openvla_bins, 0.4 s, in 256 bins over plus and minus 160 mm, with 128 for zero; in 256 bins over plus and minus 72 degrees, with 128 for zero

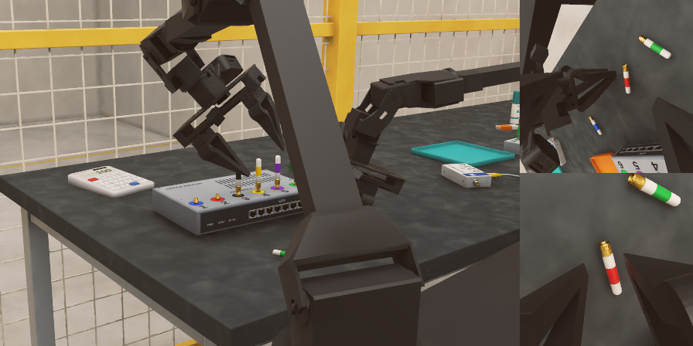R 104 74 1026, -37 91 20, -92 -33 -23, 26. L 2 -24 963, 66 73 18, -71 53 46, 66. Camera 376, 2 -97 -26

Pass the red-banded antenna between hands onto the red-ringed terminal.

120 145 134 128 128 128 101 128 128 128 128 128 128 252
